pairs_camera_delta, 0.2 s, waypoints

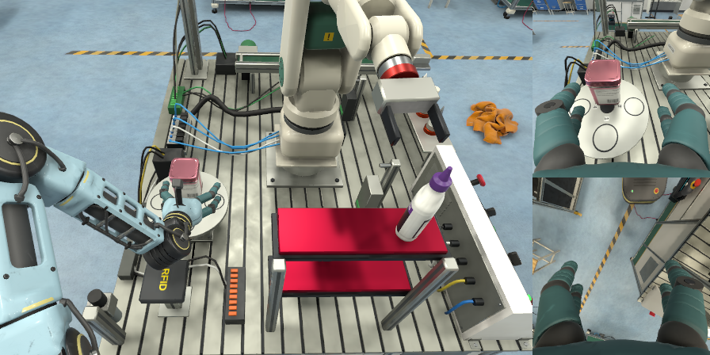R 361 438 333, -3 63 78, -50 -68 53, 112, tips 19 -66 131, 19 66 131, -19 66 131, -19 -66 131. L -183 37 838, 1 -42 91, 100 3 0, 108, tips 19 62 131, 19 -62 131, -19 -62 131, -19 62 131. Camera 922, 3 -63 -78

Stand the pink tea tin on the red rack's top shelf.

R: position x=+0 y=+0 z=+0 | L: position x=-30 y=+15 z=+32 rotation rx=+0.1 ry=-1.7 rz=-1.5 grip=+1 thumb thumb_x=+0 thumb_y=+0 thumb_z=+0 index index_x=+0 index_y=+0 index_z=+0 middle middle_x=+0 middle_y=+0 middle_z=+0 ring ring_x=+0 ring_y=+0 ring_z=+0
